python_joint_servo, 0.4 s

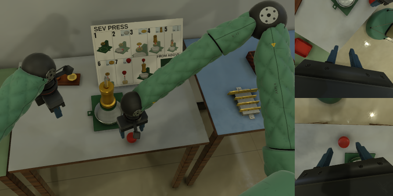R joints 126 21 -126 123 -70 57 90, 587 11 78, 0 0 -100, 10 99 0, 73. L joints 113 53 -92 111 109 -100 -25, 685 250 293, 0 0 -100, -100 -10 0, 36. Torso joints 462. Camera 139 275 1085, 46 -33 -82, -51 -86 6
right.servo_j([2.195, 0.372, -2.195, 2.139, -1.220, 0.988, 1.578])
right.gripper.move(0.073)
left.servo_j([1.975, 0.925, -1.610, 1.942, 1.896, -1.744, -0.432])
left.gripper.move(0.036)
torso.move(0.462)

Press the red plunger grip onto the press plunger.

right.servo_j([2.190, 0.370, -2.198, 2.141, -1.226, 0.983, 1.581])
